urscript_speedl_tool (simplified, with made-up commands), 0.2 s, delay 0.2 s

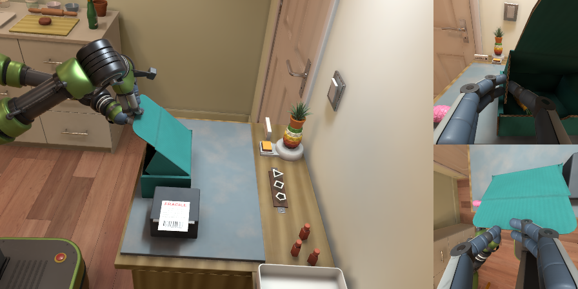R -170 524 785, 19 93 32, 10 30 -95, 15, tips 0 -17 145, 12 15 146, -12 15 146. L -129 642 879, 98 21 -2, -2 0 -100, 0, tips 0 9 145, 12 -6 146, -12 -8 145. Base. Camera 1624, 5 63 77, 100 -8 0

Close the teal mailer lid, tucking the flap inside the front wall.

right: speedl(in_tool([-0.002, 0.000, 0.003, 0.00, 0.00, 0.00]), a=5)
right: rq_move(228)
right: set_thumb([0.000, 0.000, 0.000])
right: set_index([0.000, 0.000, 0.000])
right: set_middle([0.000, 0.000, 0.000])
left: speedl(in_tool([0.002, -0.003, -0.051, 0.00, 0.00, 0.00]), a=5)
left: rq_move(238)
left: set_thumb([0.000, 0.018, 0.001])
left: set_index([0.000, -0.016, 0.001])
left: set_middle([0.000, -0.019, 0.000])
set_base([0.000, 0.000, 0.00])
